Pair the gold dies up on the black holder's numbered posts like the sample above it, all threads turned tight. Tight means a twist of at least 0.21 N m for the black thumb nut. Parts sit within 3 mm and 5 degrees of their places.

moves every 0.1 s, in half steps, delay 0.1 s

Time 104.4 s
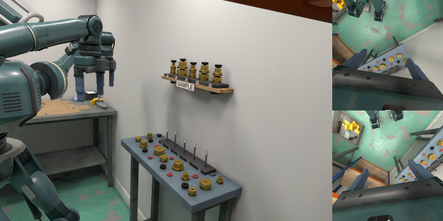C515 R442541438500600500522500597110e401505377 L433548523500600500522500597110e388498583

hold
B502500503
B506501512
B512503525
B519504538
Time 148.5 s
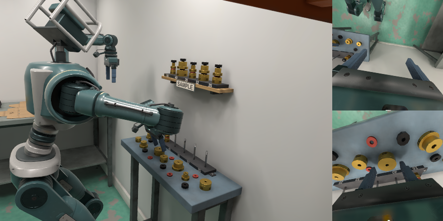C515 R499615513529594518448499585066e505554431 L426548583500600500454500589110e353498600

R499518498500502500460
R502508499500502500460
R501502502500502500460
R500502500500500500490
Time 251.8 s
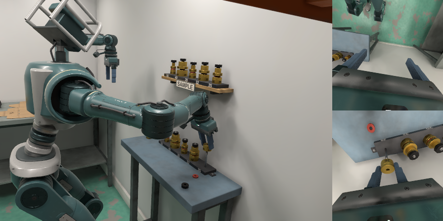C515 R549596479529594518448500586035e497546402 L426548583500600500454500589110e353497600

R500538500
R500554500
R498566501
R500562500
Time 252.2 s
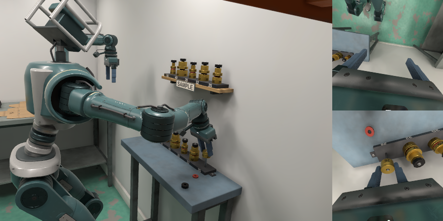C515 R549605479529594518449500586035e496549403 L426548583500600500454500589110e353497600

R500550500
R500528500
R500510500
hold
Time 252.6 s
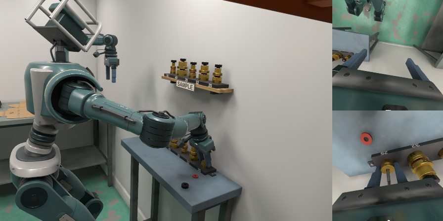C515 R549616479529594518449500586035e496553403 L426548583500600500454500589110e353497600

hold
R500500500500500500510
R500500500500500500509
hold
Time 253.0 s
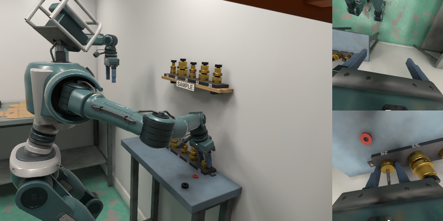C515 R549616479529594518449500586045e496553403 L426548583500600500454500589110e353497600

hold
R485496491
R461490475500504500500
R448490457500512500493
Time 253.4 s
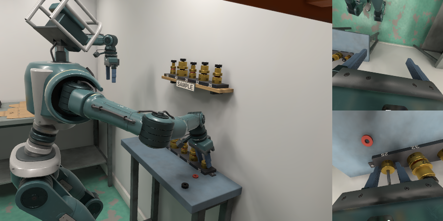C515 R547615477529594518449500586044e496553402 L426548583500600500454500589110e353497600

R450500442500522500500
R464510442500526500500
R482514452501526502500
R494510471501518502500
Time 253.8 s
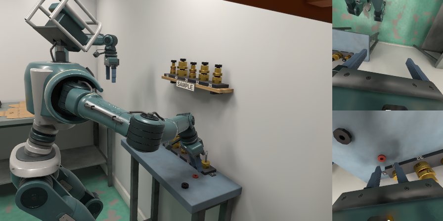C515 R538615466532594513463500593037e489551392 L426548583500600500454500589110e353497600

R500506488
hold
hold
R500500500
R500506500
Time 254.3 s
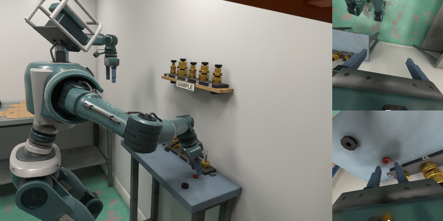C515 R538617463532594511468499595037e488551390 L426548583500600500454500589110e353497600

R500518500
R500526500498498501500
R500522500
R500514500
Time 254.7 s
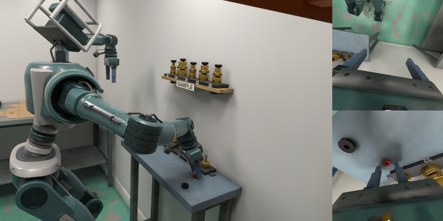C515 R538620463532594511468499595037e488552391 L426548583500600500454500589110e353497600

hold
R500502500500500500463
R500502500502502499500
hold
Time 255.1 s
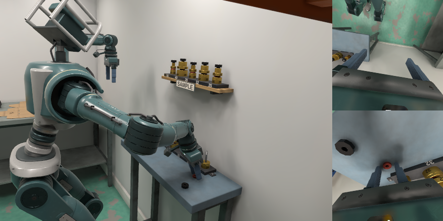C515 R538622463532594511468500595037e488553391 L426548583500600500454500589110e353497600

hold
hold
hold
R498500501500500500500
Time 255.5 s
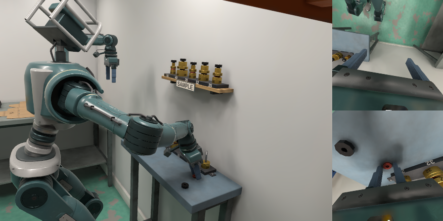C515 R538622463532594511469500595023e488553391 L426548583500600500454500589110e353497600

hold
R500500500
hold
hold
R503466501
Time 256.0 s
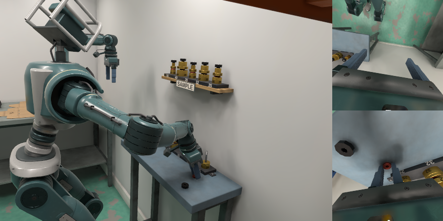C515 R538622463532594511468500595022e488553391 L426548583500600500454500589110e353497600

R505432504500496500500
R516410511500490500500
R531408521500486500500e516470514
R545418538500482500500e530478538
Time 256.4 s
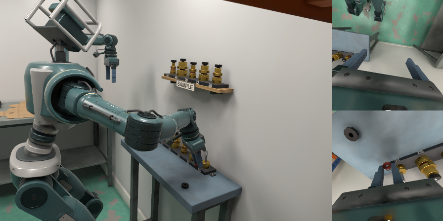C515 R540607465532594513464499593022e488550390 L426548583500600500454500589110e353497600

R549436552498478501500e537486548
R539472560498480501500
R527500556499484498500
R513508537
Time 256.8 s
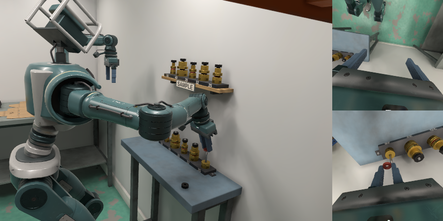C515 R549597476529594516451500587022e495546400 L426548583500600500454500589110e353498600

R504506514502496499500
hold
hold
R499508498
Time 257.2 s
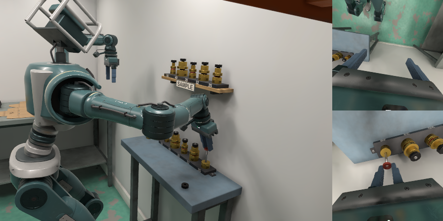C515 R550598479529594518448500586022e497547403 L426548583500600500454500589110e353498600

R499520498
R499534498
R500546500
R500554500
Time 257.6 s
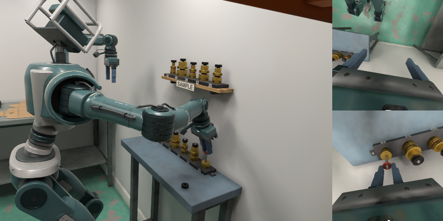C515 R550603479529594518449499586022e497548403 L426548583500600500454500589110e353498600

R499554498
R500534500
R500514500
hold
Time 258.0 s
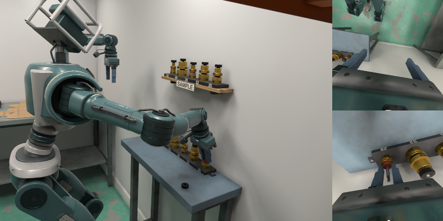C515 R550612479529594518449499586022e497552403 L426548583500600500454500589110e353498600

hold
R500500500500500500510
R500500500500500500509
hold
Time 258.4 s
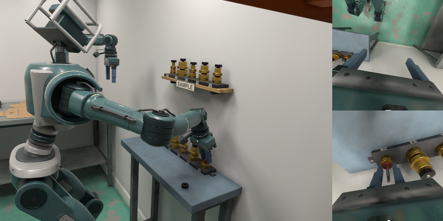C515 R550612479529594518449499586031e497552404 L426548583500600500454500589110e353498600

hold
R494498499
R470492490
R444486485500500500508
R426486506
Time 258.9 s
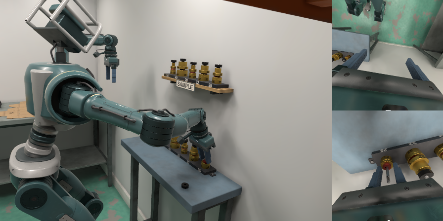C515 R546611478529594518449500586032e495551400 L426548583500600500454500589110e353498600

R421492539
R430498569
R439502584
R445504590
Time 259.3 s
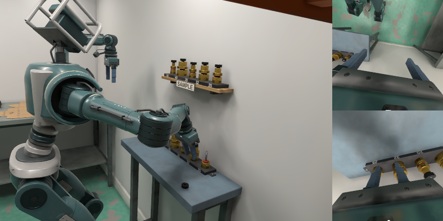C515 R530609487529594518449500586039e498552405 L426548583500600500454500589110e353498600

R447504589
R445504590
R447504589
R448504591
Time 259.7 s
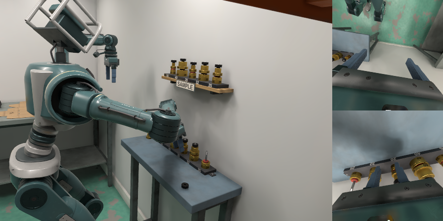C515 R520610504529594518449500586039e502555418 L426548583500600500454500589110e353498600

R447504589
R447504589
R447504589
R446504592
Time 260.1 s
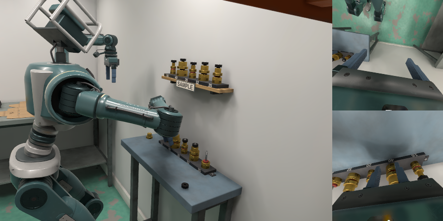C515 R508611523529594518449500586039e505557438 L426548583500600500454500589110e353498600

R448502591
R447502589
R447502589
R447504589
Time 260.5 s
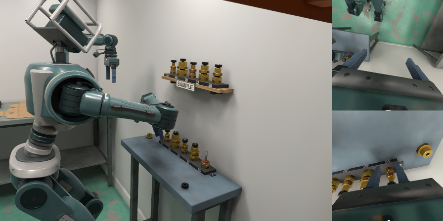C515 R495612544529594518449499586039e500559464 L426548583500600500454500589110e353498600

R449504588
R455502575
R466500559
R482500532
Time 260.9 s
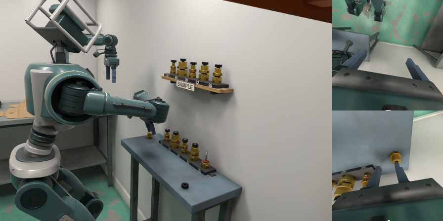C515 R486612560529594518449500586039e494559478 L426548583500600500454500589110e353498600

R495500510
hold
hold
R500512500
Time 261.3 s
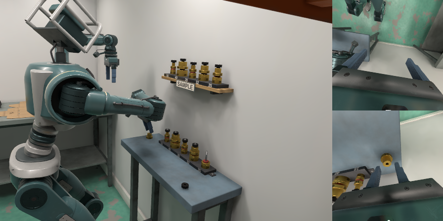C515 R483612564529594518449499586039e491559482 L426548583500600500454500589110e353498600

R500524500500498500500
R500528500
R500522500500498500461
R500514500500500500500
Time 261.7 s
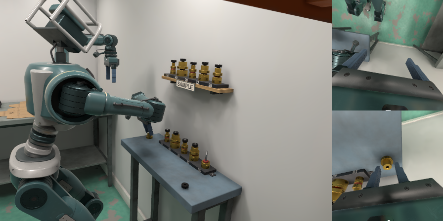C515 R483616564529594518448499585039e491560482 L426548583500600500454500589110e353498600

R500506500500502500500
R500502500
hold
hold
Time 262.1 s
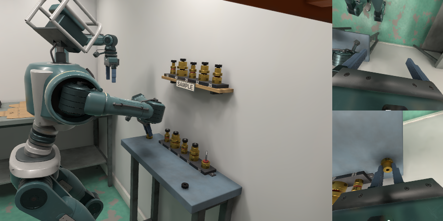C515 R483618564529594518448499586023e491561482 L426548583500600500454500589110e353498600

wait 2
R500468500
R500432500
R502404496
R508402486e514456489
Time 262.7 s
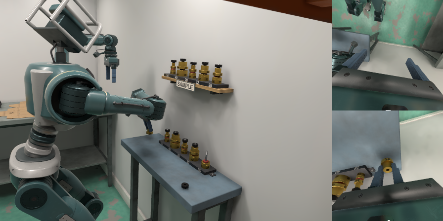C515 R483609564529594518448499586023e492558482 L426548583500600500454500589110e353498600

R526418463e523468469
R541442437
R554470420
R556488412
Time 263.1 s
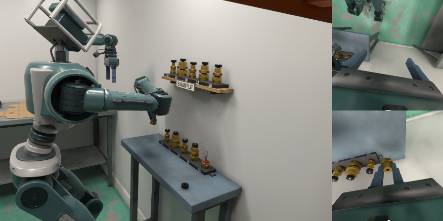C515 R490593554529594518448499586023e497550475 L426548583500600500454500589110e353497600

R558498411
R559498409
R559500409
R559500409
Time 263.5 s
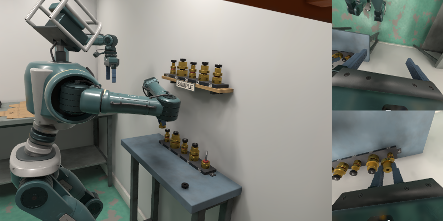C515 R504592533529594518448499586023e505550449 L426548583500600500454500589110e353497600

R559498409
R558498411
R558498411
R559498409
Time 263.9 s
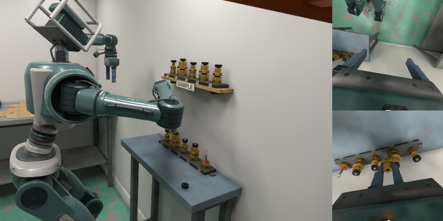C515 R517592514529594518448499586023e505549429 L426548583500600500454500589110e353497600

R559498409
R559498409
R559496409
R560498411
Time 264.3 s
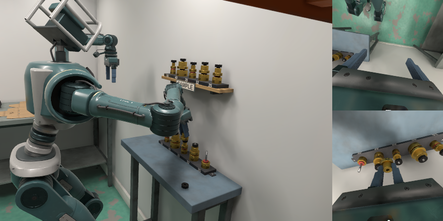C515 R528592497529594518448499586023e502549415 L426548583500600500454500589110e353497600

R566504417
R572508430499502498500
R571512452
R561514474
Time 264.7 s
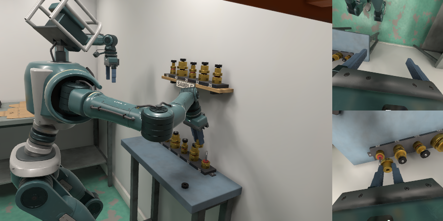C515 R544593480529594518449500586023e496548402 L426548583500600500454500589110e353497600

R536510490
hold
R500500500500500500500
hold
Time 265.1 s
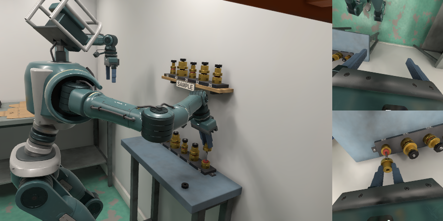C515 R549595478529594517449500586023e496549403 L426548583500600500454500589110e353497600

hold
R498506501
R498516501
R500530500
R501540502
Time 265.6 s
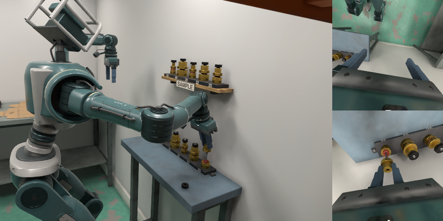C515 R549596478529594517449500586023e496549403 L426548583500600500454500589110e353497600

R500548500
R500548500
R500532500
hold
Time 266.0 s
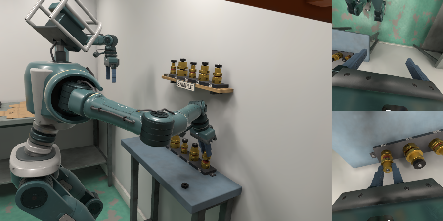C515 R549606479529594517449500586023e496552403 L426548583500600500454500589110e353497600

R500500500
hold
R500500500500500500510
R500500500500500500509
hold
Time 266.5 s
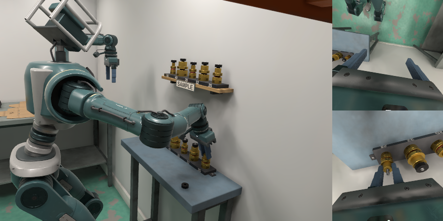C515 R549607479529594517449500586025e496553403 L426548583500600500454500589110e353497600

hold
R495498496
R477494481500502500500
R456490463500504500509
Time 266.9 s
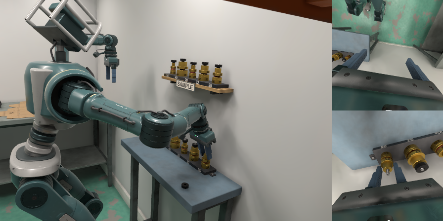C515 R548607478529594517449500586032e496553402 L426548583500600500454500589110e353497600

R444498443500510500500
R443512430500514500500
R447524422500518500500
R452530419501520502500
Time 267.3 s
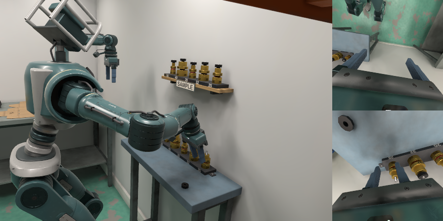C515 R538607467531594515455500589041e488551391 L426548583500600500454500589110e353497600

R455532415499520503500
R455532420498520501500
R463526431500518500500
R471520450500514500500
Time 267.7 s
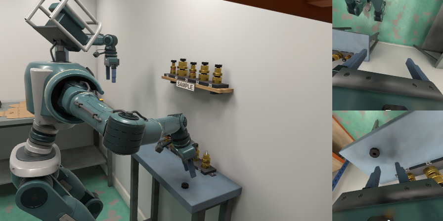C515 R529613450532594511468500595041e476547378 L426548583500600500454500589110e353497600

R485510472
R495504491
hold
hold
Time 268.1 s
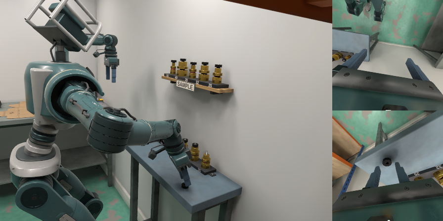C515 R525616443533594509474500597041e471545374 L426548583500600500454500589110e353497600

R500514500
R500526500500498500500
R500528500
R500518500
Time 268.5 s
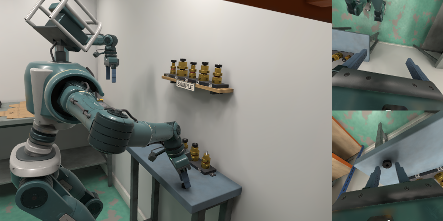C515 R525619443533594509473500596041e472546375 L426548583500600500454500589110e353497600

R500510500
R500504500500500500460
hold
R500500500500502500500
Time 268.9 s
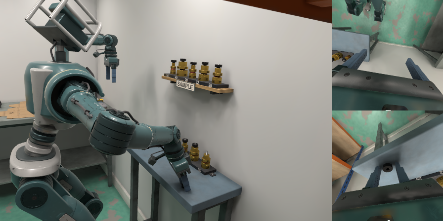C515 R525621443533594509473500596040e472546375 L426548583500600500454500589110e353497600

hold
hold
hold
hold
R506472506500498500500
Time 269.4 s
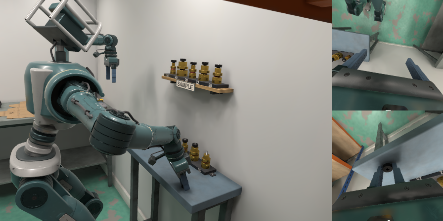C515 R525621443533594509474500597027e472546375 L426548583500600500454500589110e353497600

R513444513500496500500
R527434533500492500500
R543440551500488500500
R554446561500486500500
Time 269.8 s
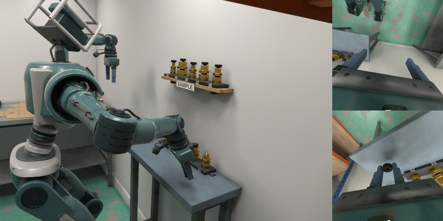C515 R529611448533594510470500595027e473546376 L426548583500600500454500589110e353497600

R558450563500484500500
R558452563500484500500e556504553
R556454564500484500500e555498558
R551462572500484500500e553502564
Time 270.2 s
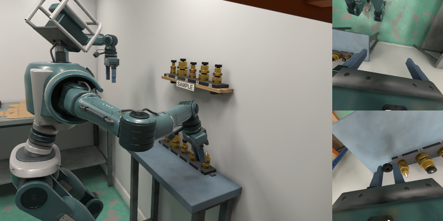C515 R542599463530594514458500591027e488548389 L426548583499600500454500589110e353498600

R543480577502484499500e548508567
R531498570501488497500
R519508554501490497500
R507510531
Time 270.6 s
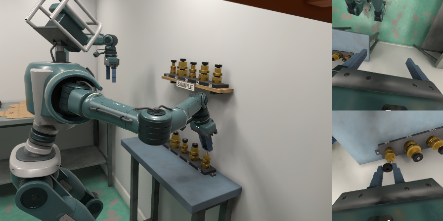C515 R549597476529594517450500587027e495549400 L426548583500600500454500589110e353497600

R502504511500498500500
hold
hold
R501508497
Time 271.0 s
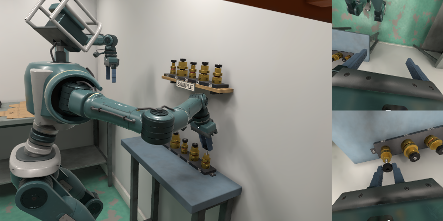C515 R549598479529594518449500586027e497550403 L426548583500600500454500589110e353498600

R501518497
R501524497
R500522500
R500514500
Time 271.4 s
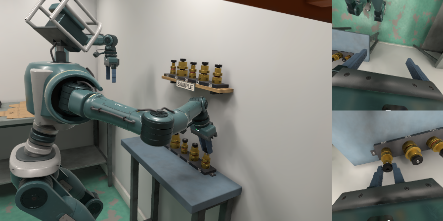C515 R549602478529594518449500586027e496552403 L426548583500600500454500589110e353498600

hold
hold
R500500500500500500510
R500500500500500500503
R503502501
